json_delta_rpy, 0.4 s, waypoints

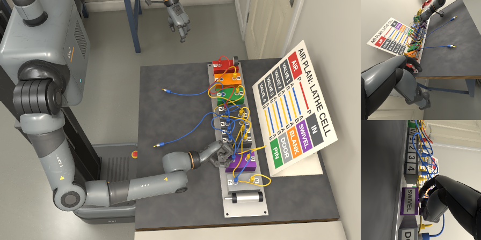R 608 -233 58, 84 -31 -44, 49 79 37, 0, tips 12 40 104, 25 59 114, 6 46 63, -14 43 57. L 437 354 122, 0 1 -100, -57 83 0, 39, tips 17 -8 116, 27 -85 117, 6 -44 75, -13 -40 66. Base. Camera 450 -738 1137, -2 54 -84, 100 -4 -5

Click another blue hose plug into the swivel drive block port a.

{"right": {"position": {"x": 2.1, "y": 1.9, "z": 6.0}, "rotation": {"roll": -0.5, "pitch": 1.1, "yaw": -0.2}, "thumb": {"thumb_x": 9.0, "thumb_y": 17.0, "thumb_z": -9.0}, "index": {"index_x": -2.1, "index_y": -28.0, "index_z": -23.6}, "middle": {"middle_x": 0.0, "middle_y": -0.8, "middle_z": -0.3}, "ring": {"ring_x": 0.1, "ring_y": 0.0, "ring_z": -0.1}}, "left": {"position": {"x": 1.1, "y": -1.6, "z": 0.8}, "rotation": {"roll": 0.1, "pitch": 0.1, "yaw": 0.0}, "grip": 0.42, "thumb": {"thumb_x": -0.4, "thumb_y": 0.6, "thumb_z": 0.0}, "index": {"index_x": 0.0, "index_y": -0.5, "index_z": 0.1}, "middle": {"middle_x": 0.0, "middle_y": 0.0, "middle_z": 0.1}, "ring": {"ring_x": -0.3, "ring_y": 0.4, "ring_z": -0.7}}, "base": {"forward": -0.1, "left": 0.0, "turn_left": -0.2}}
